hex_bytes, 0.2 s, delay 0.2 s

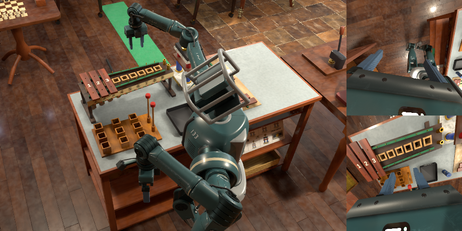R -168 1179 1677, -1 100 1, 93 0 37, 48. L -64 1118 759, 0 100 0, 1 0 100, 110. Base. Camera 1577, 2 71 70, 100 -2 0

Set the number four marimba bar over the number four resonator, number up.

8008008008008008008FA8008008008008008000006DB8037C2
